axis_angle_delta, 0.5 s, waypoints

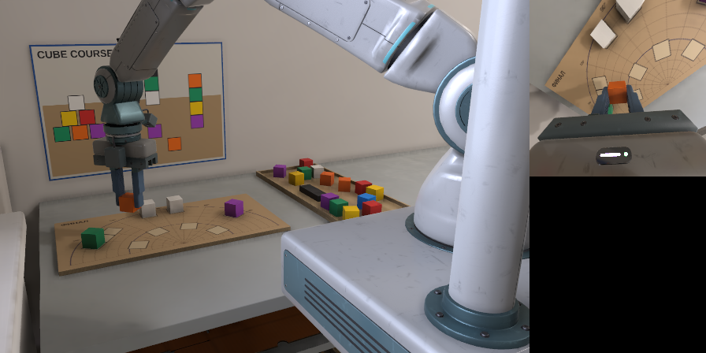R 578 340 78, 0 0 -100, -65 -76 0, 29. Base. Camera -318 469 382, 87 -41 -29, -43 -90 -1

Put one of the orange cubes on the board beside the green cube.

position: -0.4 5.7 -0.4; rotation: 0.04 -0.04 1.00 5.4; gripper: 0.0
base: 0.0 0.0 0.0
